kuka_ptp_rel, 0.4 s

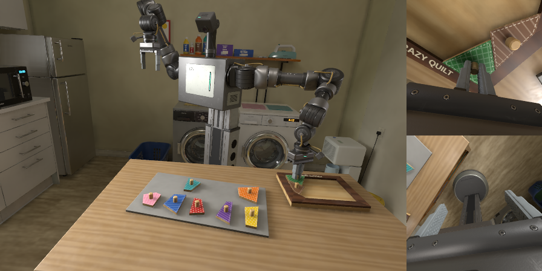R joints 161 20 -120 122 -50 54 -166, 360 -140 473, 0 0 -100, 0 -100 0, 110. L joints 83 117 -116 119 -59 -12 -29, 119 605 48, -1 0 -100, 89 -45 -1, 14. Torso joints 765. Base. Camera 1127 900 543, -72 -62 -32, -66 75 5

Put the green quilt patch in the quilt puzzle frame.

R: PTP_REL {A1 -0.03, A2 -0.08, A3 0.02, A4 -0.07, A5 0.00, A6 0.02, A7 0.01}
L: PTP_REL {A1 0.14, A2 -0.45, A3 -1.08, A4 -0.48, A5 0.94, A6 -0.24, A7 -0.22}
L: GRIP(0.4)
